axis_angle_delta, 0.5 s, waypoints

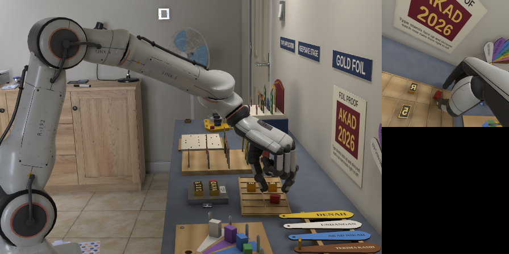R 672 23 858, 4 -3 -100, 76 -65 5, 17, tips 21 39 176, 22 93 177, 9 62 105, -14 57 94, -30 56 84. Base. Camera 86 -990 1298, 33 92 -23, 94 -34 -3

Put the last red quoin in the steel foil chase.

position: 0.6 0.4 -1.4; rotation: -0.02 0.00 -1.00 10.2; gripper: 1.2; thumb: 0.0 0.5 0.0; index: 0.0 -0.2 0.0; middle: 0.0 0.0 0.1; ring: -0.1 0.0 0.0; little: 0.0 0.0 0.0
base: 0.0 0.0 0.0
